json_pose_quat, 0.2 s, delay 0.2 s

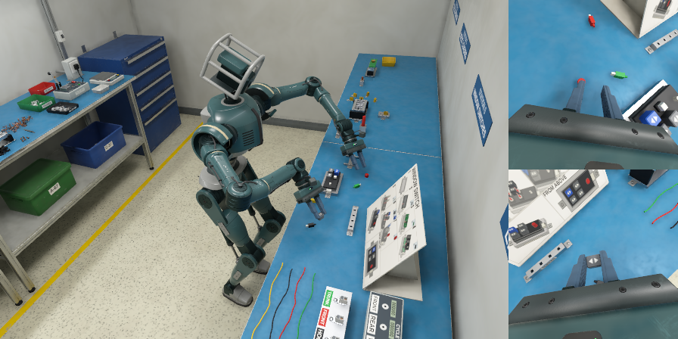R 509 -200 103, 61 -27 -74, -40 -92 1, 25. L 560 239 56, 56 -43 -71, -61 -79 1, 31. Base. Camera 822 -1228 1101, -41 70 -59, 89 46 -6
{"right": {"position": [0.509, -0.200, 0.103], "rotation": [0.076, 0.914, -0.190, 0.351], "gripper": 0.025}, "left": {"position": [0.560, 0.239, 0.056], "rotation": [0.126, 0.876, -0.296, 0.361], "gripper": 0.031}, "base": [0.000, 0.000, 0.000]}

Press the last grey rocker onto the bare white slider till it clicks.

{"right": {"position": [0.498, -0.108, 0.105], "rotation": [0.051, 0.925, -0.122, 0.356], "gripper": 0.014}, "left": {"position": [0.578, 0.256, 0.045], "rotation": [0.150, 0.851, -0.353, 0.358]}}
